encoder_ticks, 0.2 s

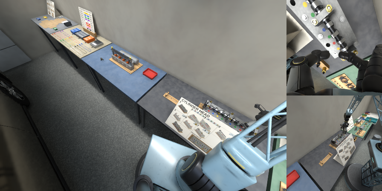R joints 28 35 -18 111 18 36 2, 515 -416 198, 0 0 -100, 51 -86 0, 24, tips 0 -25 158, 30 123 159, 0 22 160, -30 125 156. Torso joints 636. Base. Camera 8 228 937, 54 20 -82, 35 -94 0
2367,2449,1840,3310,2252,2462,2068,24,0,-25,158,30,123,159,0,22,160,-30,125,156,636,0,0,2048

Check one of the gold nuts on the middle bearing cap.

2388,2439,1893,3322,2204,2446,1929,23,0,-24,158,30,126,156,0,22,160,-30,125,157,637,0,0,2048
